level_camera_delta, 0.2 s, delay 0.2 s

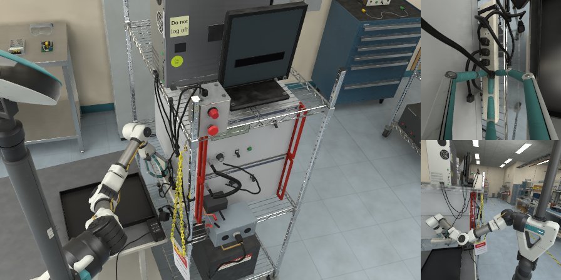R -143 1522 1407, 48 87 -8, -85 49 19, 16, tips 0 -14 197, 13 10 199, -10 6 198. Base. Camera 1608, 4 67 74, 100 -6 0

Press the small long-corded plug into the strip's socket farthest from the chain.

R479498490500500501485t500515494i478484490m520489491 B500500500
